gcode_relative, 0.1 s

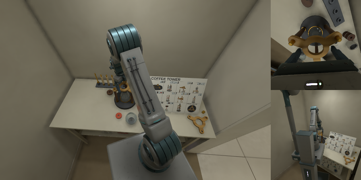R 554 20 197, -14 -10 -98, 59 -81 0, 106. Base. Head -19 52. Camera -5 125 861, 58 -21 -79, -33 -94 0

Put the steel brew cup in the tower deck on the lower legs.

G91 G1 X1.1 Y-5.0 Z7.9
